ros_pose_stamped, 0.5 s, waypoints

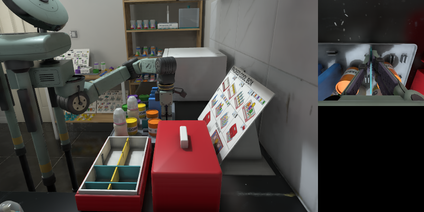R 639 -120 43, 0 0 -100, -17 -98 0, 3. Base. Camera 514 -997 451, 10 93 -35, 99 -12 -3
pose: {position: {x: 0.6387, y: -0.1199, z: 0.0434}, orientation: {x: 0.996, y: -0.087, z: 0.000, w: 0.000}}
gripper: {position: 0.0029}
base: {forward: 0.0000, left: 0.0000, turn_left: 0.000}

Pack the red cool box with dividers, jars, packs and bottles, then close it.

pose: {position: {x: 0.6320, y: -0.1309, z: 0.1460}, orientation: {x: 0.996, y: -0.087, z: -0.001, w: 0.001}}
gripper: {position: 0.0000}
base: {forward: -0.0002, left: 0.0000, turn_left: 0.000}
